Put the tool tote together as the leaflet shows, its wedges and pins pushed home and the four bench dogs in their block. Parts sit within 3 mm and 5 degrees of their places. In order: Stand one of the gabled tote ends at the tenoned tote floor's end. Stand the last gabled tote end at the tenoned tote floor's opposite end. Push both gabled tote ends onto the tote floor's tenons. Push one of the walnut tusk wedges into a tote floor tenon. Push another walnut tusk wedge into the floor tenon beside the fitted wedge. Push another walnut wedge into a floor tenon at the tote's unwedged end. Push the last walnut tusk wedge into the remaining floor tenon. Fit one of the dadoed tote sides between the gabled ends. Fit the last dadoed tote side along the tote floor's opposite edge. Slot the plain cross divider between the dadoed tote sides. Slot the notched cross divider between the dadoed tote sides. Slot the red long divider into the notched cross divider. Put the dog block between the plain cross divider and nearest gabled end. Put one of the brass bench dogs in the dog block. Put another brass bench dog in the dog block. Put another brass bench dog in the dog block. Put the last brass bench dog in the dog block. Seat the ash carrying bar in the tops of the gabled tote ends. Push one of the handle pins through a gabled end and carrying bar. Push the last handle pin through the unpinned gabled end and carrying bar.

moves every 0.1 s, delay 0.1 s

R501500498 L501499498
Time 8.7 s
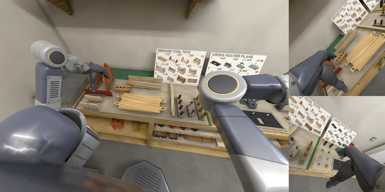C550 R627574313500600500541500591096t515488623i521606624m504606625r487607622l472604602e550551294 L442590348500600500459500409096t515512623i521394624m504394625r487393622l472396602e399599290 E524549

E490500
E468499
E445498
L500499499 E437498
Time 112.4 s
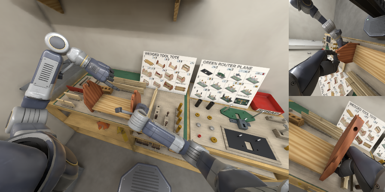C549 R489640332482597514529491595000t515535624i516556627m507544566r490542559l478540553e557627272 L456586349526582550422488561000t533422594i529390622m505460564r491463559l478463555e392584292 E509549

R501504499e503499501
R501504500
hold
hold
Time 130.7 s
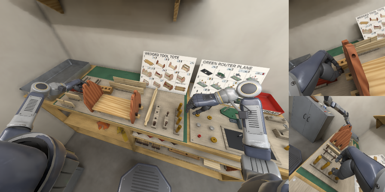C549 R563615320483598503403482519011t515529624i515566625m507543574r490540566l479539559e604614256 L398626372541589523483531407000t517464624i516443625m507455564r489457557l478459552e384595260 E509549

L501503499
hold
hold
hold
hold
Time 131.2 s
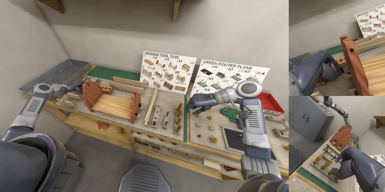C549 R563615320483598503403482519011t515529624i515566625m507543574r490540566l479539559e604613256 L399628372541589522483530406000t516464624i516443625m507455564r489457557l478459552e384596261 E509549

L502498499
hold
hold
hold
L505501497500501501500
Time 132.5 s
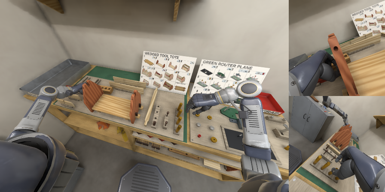C549 R563615320483598503403482519011t515529624i515566625m507543574r490540566l479539559e604613256 L405632370539590521480531407000t515464623i516443625m507455564r489457557l478459552e386599259 E509549

L500501497
L500501497
L500501498
L500500500496500502500
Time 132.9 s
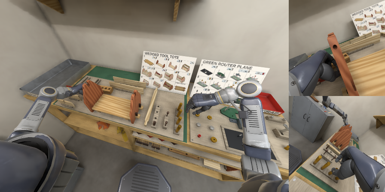C549 R563615320483598503403482519011t515529624i515566625m507543574r490540566l479539559e604613256 L404632369539590521480531407000t515464624i516443625m507455564r489457557l478459552e386599259 E509549

L501499503492501503500
L503499505491501503500t501494499e493479518
L503499506490500503500
L502498505490500503500
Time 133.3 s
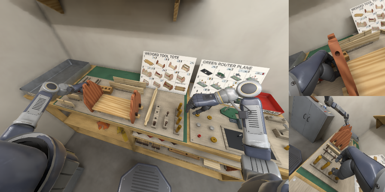C549 R563615320483598503403482519011t515529624i515566625m507543574r490540566l479539559e604614256 L405632371536593510478519404000t515465624i516443625m507455564r489457557l478459552e384594263 E509549

L502498504491501503500
L502499505491501503500
L502499505491500503500
L502500504492500503500t502493498
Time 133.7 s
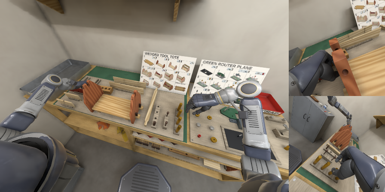C549 R563615320483598503403482519011t515529624i515566625m507543574r490540566l479539559e604614256 L405632373532595496477504403000t515464624i516443625m507455564r489457557l478459552e383587271 E509549

L502501503494500502500
L501503501497500501500
L501504500
hold
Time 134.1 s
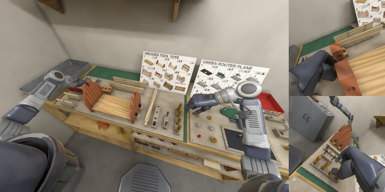C549 R563615320483598503403482519011t515529624i515566625m507543574r490540566l479539559e604614256 L405633374530595489477496403000t516464624i516443625m507455564r489457557l478459552e383583277 E509549

hold
L500500499
hold
Lt501492498i501507498
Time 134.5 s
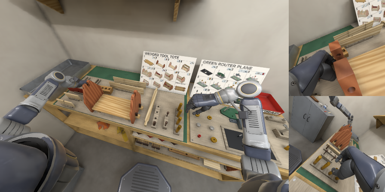C549 R563615320483598503403482519011t515529624i515566625m507543574r490540566l479539559e604614256 L405634374530595489477496403000t516464624i516443625m507455564r489457557l478459552e384583277 E509549

L502502499t502487496i502512496
L502505499499500500500t502486495i502514495r500500499l501500499
L502507499t501486495m500500499
L502506500499500501500i502515495
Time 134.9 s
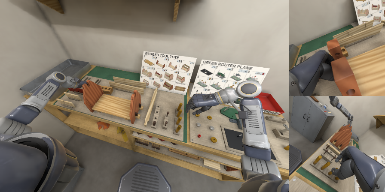C549 R563615320483598503403482519011t515529624i515566625m507543574r490540566l479539559e604614256 L406636374530595488477495403000t516463624i516443625m507455564r490457557l478459552e384584277 E509549

L501504499
Li503515494r500499499
hold
hold
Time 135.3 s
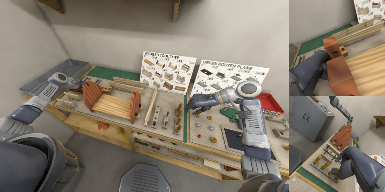C549 R563615320483598503403482519011t515529624i515566625m507543574r490540566l479539559e604614256 L406637374529595488477495403000t516463624i517444625m507455563r490457556l479459551e385585278 E509549

L501499499
Lt502483494i502517493
L501501499t503475489i504525488e500497503
L500503499t503474488
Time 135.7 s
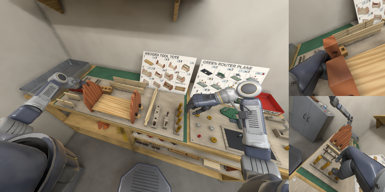C549 R563615320483598503403482519011t515529624i515566625m507543574r490540566l479539559e604614256 L406637374529595488477495403000t516463624i516444625m507455563r490457556l479459551e385585278 E509549

L500504499t503473488i505526487l500499500
L500505499t503474488
L500503499
hold
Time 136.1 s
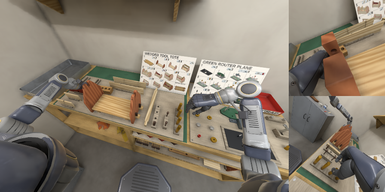C549 R563615320483598503403482519011t515529624i515566625m507543574r490540566l479539559e604614256 L406639374529595488477495403000t516462624i516444625m507455563r490457556l478458551e384585278 E509549

hold
Lt501487495i502514495
Lt500501500i500501500
Lt500501500i500499500
Lt500502500i500497500
Lt500503500i500496500
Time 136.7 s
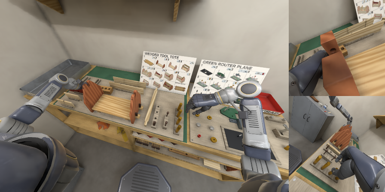C549 R563615320483598503403482519011t515529624i515566625m507543574r490540566l479539559e604614256 L406639374529595488477495403001t516465624i516442626m507455563r490457556l478458551e385585278 E509549

Lt499506500i499494500m500500502r500501502l500501501
Lt499506500i499494500m500499504r500502506l501502505
Li499496500m500501504r500501504l500501503
Lm500502507r500503504l501502505
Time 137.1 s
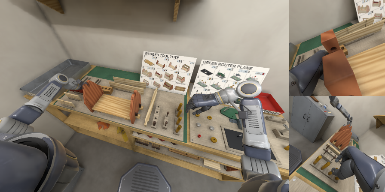C549 R563615320483598503403482519011t515529624i515566625m507543574r490540566l479539559e604614256 L406639374529595488477495403010t515470624i516436626m507455566r490458560l478459554e385585278 E509549

Lm500501506r500502504l500501504
L499492499m499499504r500501505
L495481500m499500502
L492466499502501499500m500500502l501500501
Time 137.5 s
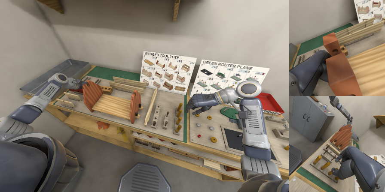C549 R563615320483598503403482519011t515529624i515566625m507543574r490540566l479539559e604614256 L406637374529595488477495403011t515471624i515435626m506456572r490460565l478461558e385584278 E509549

L491452495505503499500e492482493
L492442490508505500500e489479485
L494438486511506500500m500500501e489482481
L495436485512506499500e491485480
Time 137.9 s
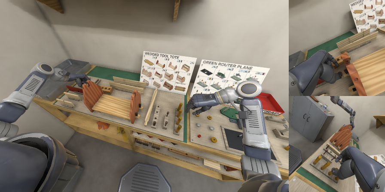C549 R563615320483598503403482519011t515529624i515566625m507543574r490540566l479539559e604613256 L402615372529596495472504404011t515471624i515434626m507456574r490460566l479461559e381577274 E509549

L494436485512506499500e493485484
L497440485512508499500e495486487
L503446485511510500500
L514459486509513503500
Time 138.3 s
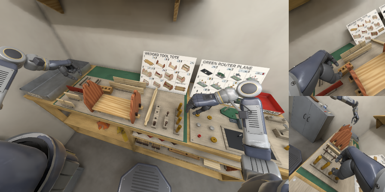C549 R563615320483598503403482519011t515529624i515566625m507543574r490540566l479539559e604614256 L400588367530595510462522410011t515471624i515434626m507456574r490460566l479461559e378570266 E509549

L527476486507516505500
L538489486505519507500
L542496487504521509500e502497509
L543499487504522509500e502494510
